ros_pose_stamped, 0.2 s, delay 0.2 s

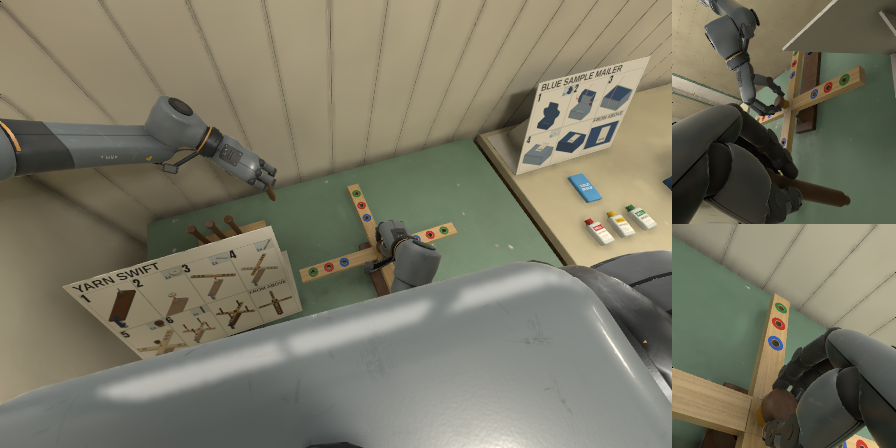R 328 -203 119, 1 1 -100, 98 -19 1, 26, tips 17 27 123, 26 70 125, 6 69 125, -14 63 121. L 530 71 238, 21 -30 -93, 73 69 -5, 8, tips 18 -35 122, 25 -59 124, 6 -61 124, -13 -56 121. Base. Head -14 64. Camera 109 -15 791, 42 -11 -90, -25 -97 0
right_pose: {position: {x: 0.3278, y: -0.2034, z: 0.1187}, orientation: {x: -0.771, y: -0.636, z: -0.008, w: 0.000}}
right_gripper: {position: 0.0261}
right_thumb: {thumb_x: 0.0168, thumb_y: 0.0267, thumb_z: 0.1231}
right_index: {index_x: 0.0256, index_y: 0.0696, index_z: 0.1246}
right_middle: {middle_x: 0.0056, middle_y: 0.0690, middle_z: 0.1246}
right_ring: {ring_x: -0.0140, ring_y: 0.0632, ring_z: 0.1210}
left_pose: {position: {x: 0.5302, y: 0.0709, z: 0.2382}, orientation: {x: 0.384, y: 0.904, z: -0.097, w: 0.160}}
left_gripper: {position: 0.0081}
left_thumb: {thumb_x: 0.0176, thumb_y: -0.0354, thumb_z: 0.1224}
left_index: {index_x: 0.0246, index_y: -0.0586, index_z: 0.1237}
left_middle: {middle_x: 0.0056, middle_y: -0.0614, middle_z: 0.1239}
left_ring: {ring_x: -0.0134, ring_y: -0.0561, ring_z: 0.1213}
base: {forward: 0.0000, left: 0.0000, turn_left: 0.000}
head: {pan: -0.250, tilt: 1.120}

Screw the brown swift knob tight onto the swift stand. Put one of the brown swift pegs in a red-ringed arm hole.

right_pose: {position: {x: 0.3285, y: -0.2057, z: 0.1186}, orientation: {x: -0.856, y: -0.517, z: -0.005, w: -0.003}}
right_gripper: {position: 0.0108}
right_thumb: {thumb_x: 0.0206, thumb_y: 0.0525, thumb_z: 0.1141}
right_index: {index_x: 0.0246, index_y: 0.0527, index_z: 0.1196}
right_middle: {middle_x: 0.0056, middle_y: 0.0596, middle_z: 0.1216}
right_ring: {ring_x: -0.0143, ring_y: 0.0632, ring_z: 0.1211}
left_pose: {position: {x: 0.5311, y: 0.0711, z: 0.2381}, orientation: {x: 0.384, y: 0.904, z: -0.097, w: 0.160}}
left_gripper: {position: 0.0000}
left_thumb: {thumb_x: 0.0205, thumb_y: -0.0537, thumb_z: 0.1153}
left_index: {index_x: 0.0236, index_y: -0.0469, index_z: 0.1190}
left_middle: {middle_x: 0.0056, middle_y: -0.0511, middle_z: 0.1193}
left_ring: {ring_x: -0.0137, ring_y: -0.0560, ring_z: 0.1213}
base: {forward: 0.0000, left: -0.0001, turn_left: 0.000}
